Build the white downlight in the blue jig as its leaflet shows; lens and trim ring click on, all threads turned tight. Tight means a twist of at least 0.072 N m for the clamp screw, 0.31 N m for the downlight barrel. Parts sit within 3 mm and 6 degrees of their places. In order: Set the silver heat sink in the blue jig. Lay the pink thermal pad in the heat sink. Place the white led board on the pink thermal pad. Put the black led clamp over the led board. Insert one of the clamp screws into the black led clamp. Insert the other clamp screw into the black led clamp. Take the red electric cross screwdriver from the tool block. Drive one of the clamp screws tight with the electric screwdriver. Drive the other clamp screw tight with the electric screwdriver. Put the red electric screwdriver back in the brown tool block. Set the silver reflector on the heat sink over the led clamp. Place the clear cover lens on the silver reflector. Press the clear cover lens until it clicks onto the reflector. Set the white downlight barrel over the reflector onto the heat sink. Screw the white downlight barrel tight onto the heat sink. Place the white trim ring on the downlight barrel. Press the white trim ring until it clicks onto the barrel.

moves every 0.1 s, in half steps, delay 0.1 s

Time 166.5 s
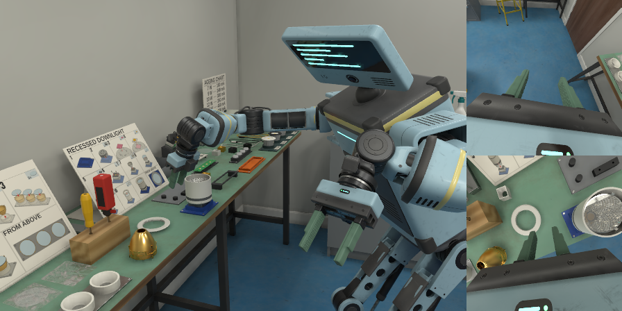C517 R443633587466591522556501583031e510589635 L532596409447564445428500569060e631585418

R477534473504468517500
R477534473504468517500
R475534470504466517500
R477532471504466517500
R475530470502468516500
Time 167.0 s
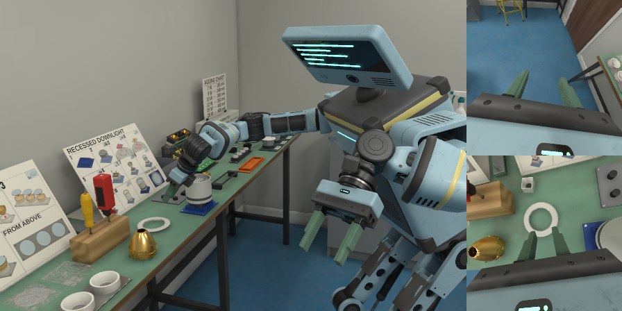C517 R436642580447584512528503596031e511594635 L532596409447564445428500569060e631585418

R475532470504468517500
R476532469504466517500
R477530467504466517500
R476528469502468516500
R482520475501476513500
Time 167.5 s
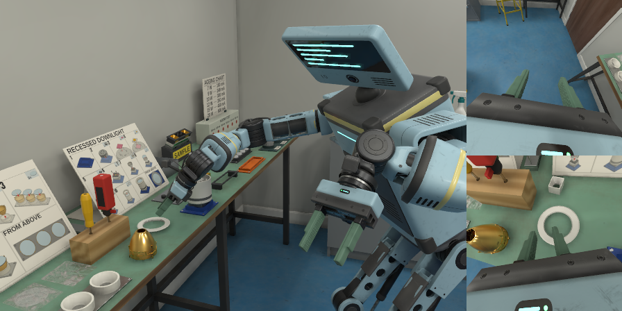C517 R429651572433575497497501600031e512599635 L532596409447564445428500569060e631585418

R487514484501484509500
R493506491500490504500
hold
hold
hold
hold
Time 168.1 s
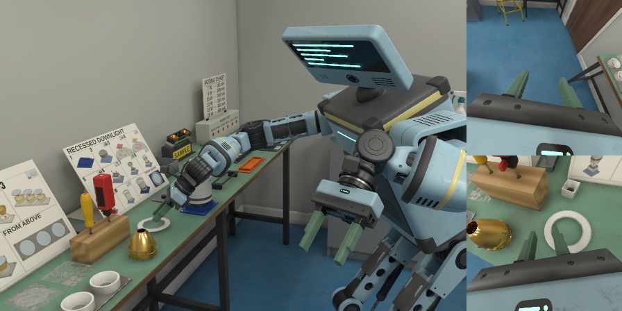C517 R427653568430571490485500599031e512602634 L532596409447564445428500569060e631585418

R491514501
R483528499502502501500
R480536500
R482536501500502500500
R488534502
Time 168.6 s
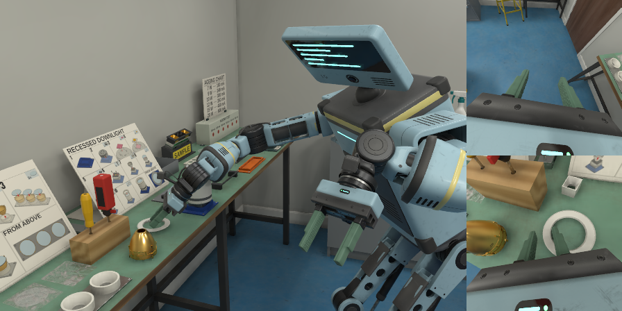C517 R424659569430571491486499599031e512604631 L532596409447564445428500569060e631585418

R496526498
R500514500
hold
R500500500
R500500500500500500497
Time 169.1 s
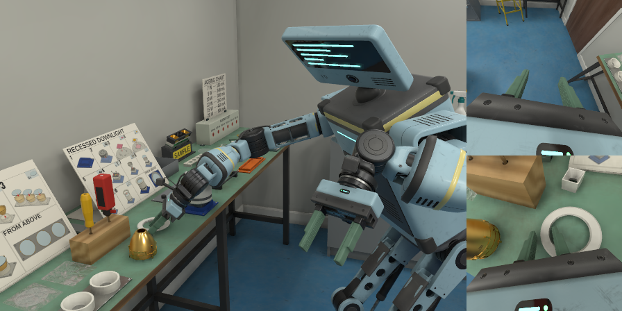C517 R423664569430571491487500599031e513607628 L532596409447564445428500569060e631585418

hold
R500500500500500500497
hold
R500500500500500500497
hold
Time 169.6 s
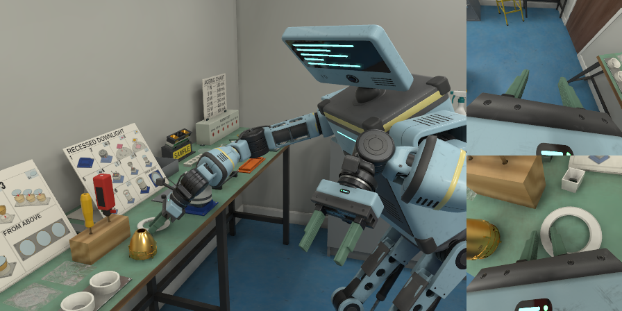C517 R423664569430571491487500599022e513607628 L532596409447564445428500569060e631585418

R500500500500500500497
hold
R500500500500500500497
hold
R500500500500500500497
